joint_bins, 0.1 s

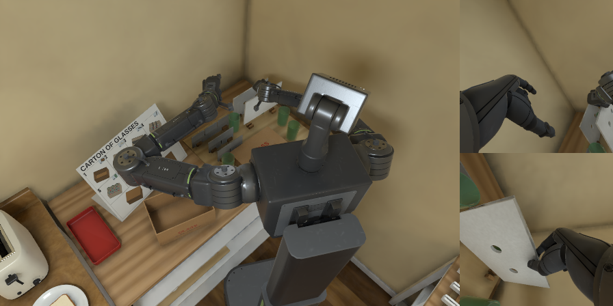R joints 69 10 -90 51 20 -50 37, 726 -99 1057, 32 -47 -82, 90 41 12, 0, tips 13 31 104, 14 44 105, 5 38 53, -9 36 47, -18 35 43. L joints 64 59 -67 126 17 -49 76, 563 134 1285, 55 -32 -77, -78 13 -61, 48, tips 13 3 105, 13 -79 105, 5 -37 62, -9 -34 56, -18 -33 50. Torso joints 933. Base. Camera -378 305 2173, 58 -13 -81, -21 -98 0

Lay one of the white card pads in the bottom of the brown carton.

129 141 132 155 126 124 131 0 128 128 128 128 128 128 128 128 128 128 128 128 128 128 128 132 127 128 124 147 130 125 142 128 129 129 128 130 129 128 128 128 128 128 128 128 128 128 128 128 128 128
